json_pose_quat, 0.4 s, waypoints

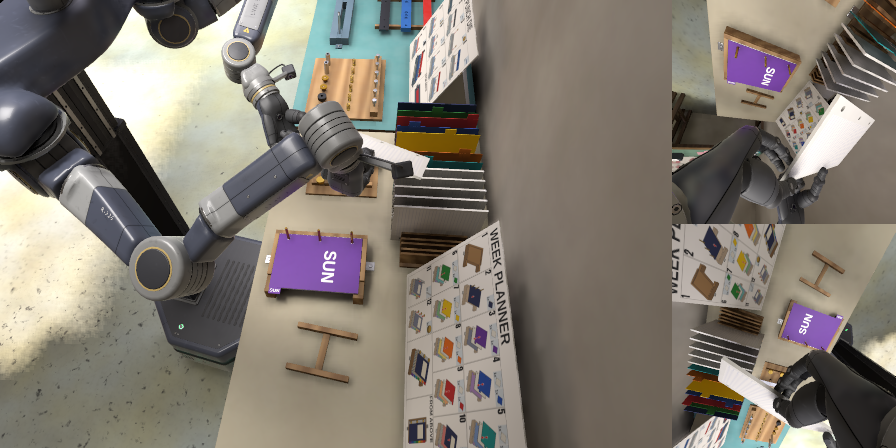R 578 -8 357, 11 90 -43, -15 -41 -90, 0, tips 15 37 124, 23 52 125, 6 52 125, -10 40 58, -21 40 53. L 479 11 362, 91 -36 20, -3 42 91, 15, tips 15 -31 124, 24 -61 125, 6 -61 125, -10 -41 62, -22 -40 56. Base. Camera 694 -528 956, -19 52 -84, 96 28 -5
{"right": {"position": [0.578, -0.008, 0.357], "rotation": [0.535, -0.840, 0.092, -0.008], "gripper": 0.000, "thumb": [0.015, 0.037, 0.124], "index": [0.023, 0.052, 0.125], "middle": [0.006, 0.052, 0.125], "ring": [-0.010, 0.040, 0.058], "little": [-0.021, 0.040, 0.053]}, "left": {"position": [0.479, 0.011, 0.362], "rotation": [0.713, 0.444, 0.450, 0.302], "gripper": 0.015, "thumb": [0.015, -0.031, 0.124], "index": [0.024, -0.061, 0.125], "middle": [0.006, -0.061, 0.125], "ring": [-0.010, -0.041, 0.062], "little": [-0.022, -0.040, 0.056]}, "base": [0.000, 0.000, 0.000]}

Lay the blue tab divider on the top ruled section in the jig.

{"right": {"position": [0.579, -0.021, 0.356], "rotation": [0.539, -0.837, 0.092, -0.008], "gripper": 0.001, "thumb": [0.017, 0.057, 0.116], "index": [0.021, 0.044, 0.122], "middle": [0.005, 0.043, 0.121], "ring": [-0.010, 0.041, 0.056], "little": [-0.021, 0.041, 0.051]}, "left": {"position": [0.460, 0.020, 0.357], "rotation": [0.713, 0.440, 0.454, 0.302], "thumb": [0.015, -0.032, 0.125], "index": [0.025, -0.062, 0.126], "middle": [0.007, -0.062, 0.125], "ring": [-0.010, -0.042, 0.065], "little": [-0.022, -0.040, 0.057]}}
